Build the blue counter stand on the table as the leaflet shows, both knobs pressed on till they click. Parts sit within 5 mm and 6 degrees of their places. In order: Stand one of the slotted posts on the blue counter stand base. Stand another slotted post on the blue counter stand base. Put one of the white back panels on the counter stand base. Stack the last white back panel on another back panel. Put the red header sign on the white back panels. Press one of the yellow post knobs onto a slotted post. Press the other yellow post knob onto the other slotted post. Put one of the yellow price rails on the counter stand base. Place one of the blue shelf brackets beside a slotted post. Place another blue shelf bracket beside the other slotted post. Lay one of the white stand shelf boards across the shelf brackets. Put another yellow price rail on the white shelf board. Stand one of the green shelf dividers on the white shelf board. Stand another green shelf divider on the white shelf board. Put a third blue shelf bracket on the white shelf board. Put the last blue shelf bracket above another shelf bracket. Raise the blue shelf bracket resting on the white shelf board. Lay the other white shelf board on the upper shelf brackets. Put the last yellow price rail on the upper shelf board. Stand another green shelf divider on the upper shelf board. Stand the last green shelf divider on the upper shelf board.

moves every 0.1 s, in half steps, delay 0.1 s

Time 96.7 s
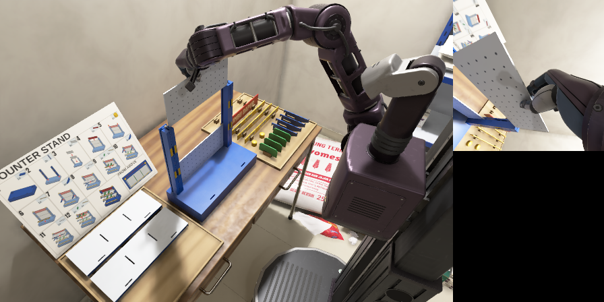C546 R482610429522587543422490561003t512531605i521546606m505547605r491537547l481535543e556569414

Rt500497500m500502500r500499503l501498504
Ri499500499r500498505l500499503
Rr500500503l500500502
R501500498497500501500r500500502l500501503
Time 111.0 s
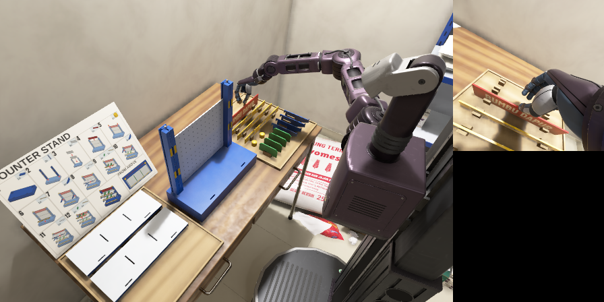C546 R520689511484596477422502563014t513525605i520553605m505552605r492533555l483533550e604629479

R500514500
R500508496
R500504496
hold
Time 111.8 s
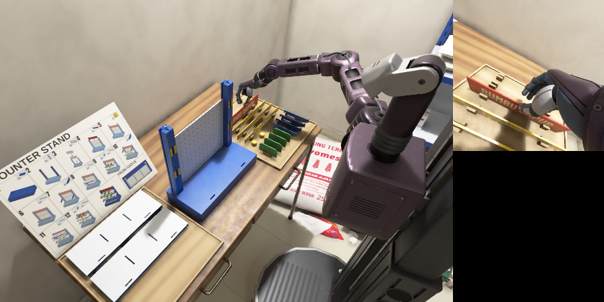C546 R521693512484596478422501563014t513525605i520553605m505552605r492533555l483533550e603631479

R498536499e484506502
R500532500
R500528496
R502524496
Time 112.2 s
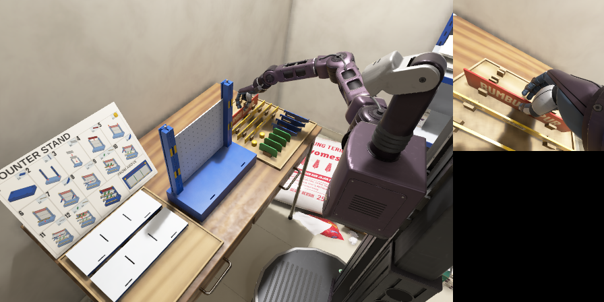C546 R520701513484596477422501563014t513525605i520553605m505552605r492533555l483533550e600632479

R501514498
R501508498
R499504497
hold
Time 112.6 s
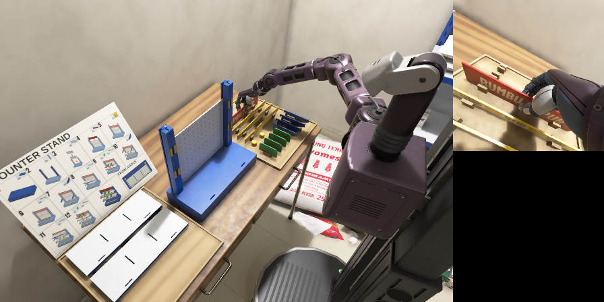C546 R520704513484596477422501563014t513525605i520553605m505552605r492533555l483533550e599633479

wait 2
Rt500506500i500495500m500495500
hold
Rt500506500i500495500m500494500
Rt500506500i500495500m500494500
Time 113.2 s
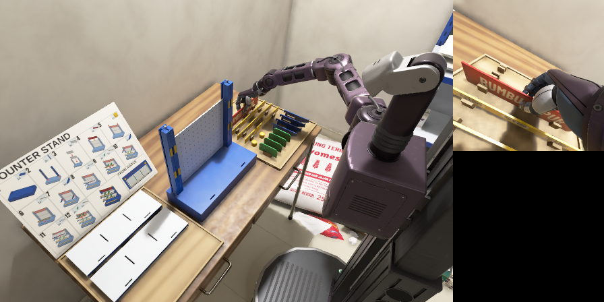C546 R520704513484596477422501563007t513529605i520550605m506549606r492533555l483533550e599634479

Rt500506500i500495500m500494500
Rt500504500i500494500m500499500
Rt501506498i499499499m499497498
Rt501508496i499498498m499496497r500500498l500500498
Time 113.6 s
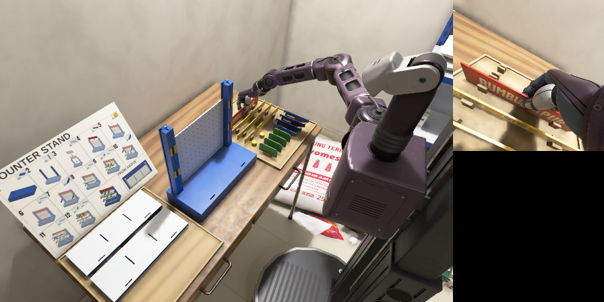C546 R520704513484596478422501563000t512533606i521545606m506546607r492533555l483533550e599634479

R502494496
R502488496t501507497i499498499r500500497l500500498
R501478498l500500498
R499470497
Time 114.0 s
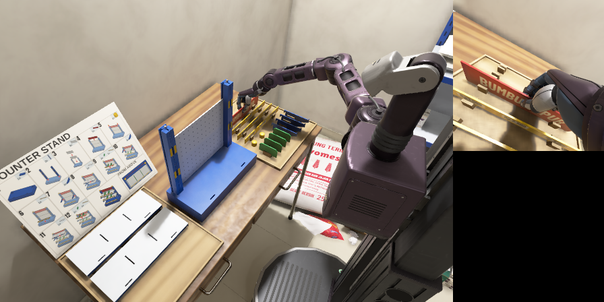C546 R520703513484596477422501563000t512533604i520545605m505546606r492533553l482533548e600633479

R499468497r500501498l500500498
R502470496
R502478496
R499486497
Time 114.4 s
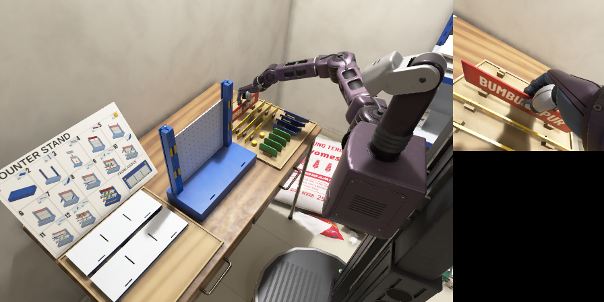C546 R520698513484596478422501563000t512533604i520546605m505545606r492534551l482533546e601631479

R499492497r499501499l500501499
hold
hold
hold
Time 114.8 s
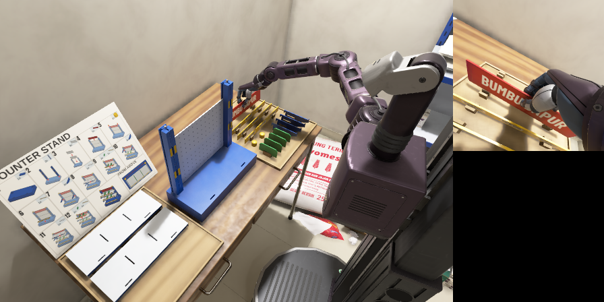C546 R520696512484596477422501563000t513533604i520546605m505545605r491535550l482534545e602631479

R501490498
R499482497
R493466490
R484452482
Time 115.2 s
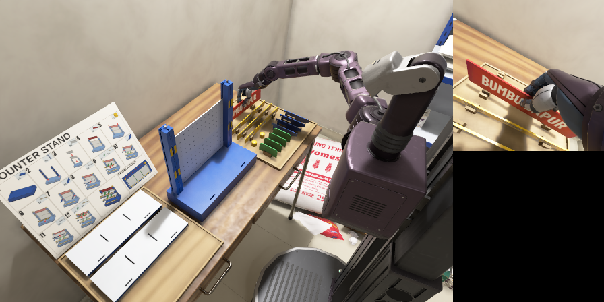C546 R520694513484596477422501563000t513533604i520546605m505545605r491535550l482534545e602631479

R472438465503498499500
R458426452
R449420442504498502500t500506498
R447418439
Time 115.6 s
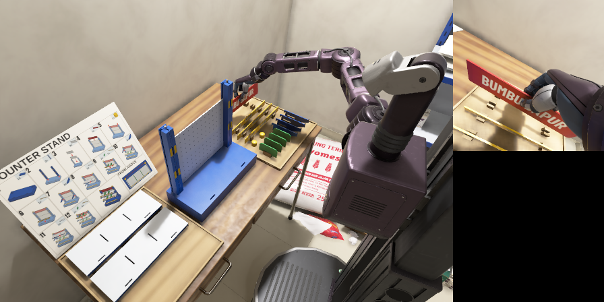C546 R515683507484596478422501562000t513533604i520546605m505545605r491535550l482534545e602627479

R447418437504498502500
R447418437
R450418436502498501500
R453418435502498501500e461456489
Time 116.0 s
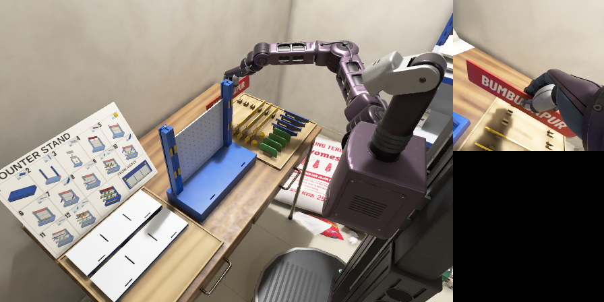C546 R504667495483597480421499561000t512533604i520546605m505545605r491535550l482534545e597621478

R456416432504498502500
R459414431504498502500
R462418428504498502500
R465420427
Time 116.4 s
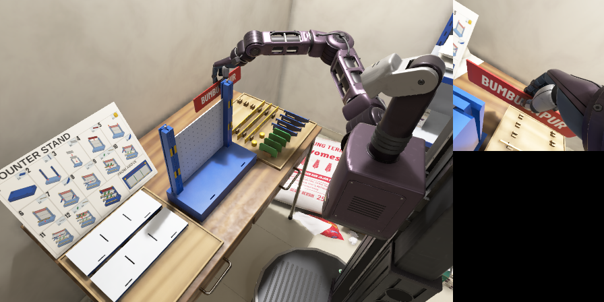C546 R495650482483597482420497560000t512533604i520546605m505545605r491535550l482534545e589612476

R468420424504498502500
R470424421e465448471
R472428415504498502500
R477432411e466444463
